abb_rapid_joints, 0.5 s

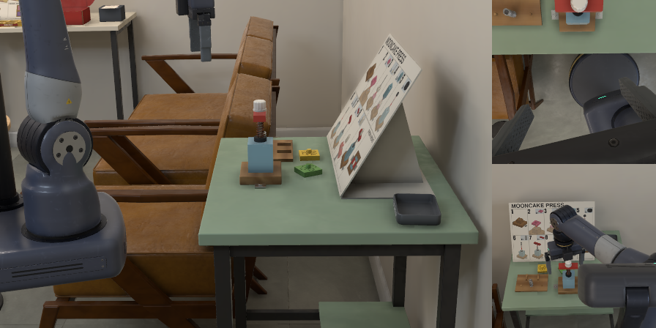R joints -25 6 82 0 92 25, 373 148 281, 0 0 -100, 0 -100 0, 110. Torso joints 420. Camera 94 -1392 566, 22 92 -33, 97 -24 -2
MoveAbsJ [-25.3,6.0,81.5,0.0,92.4,25.3], vmax, fine, tool0;
g_MoveTo 110.0;
Set_torso [420.1];

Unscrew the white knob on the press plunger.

MoveAbsJ [-22.1,9.4,80.0,-0.1,90.7,31.6], vmax, fine, tool0;
g_MoveTo 77.5;
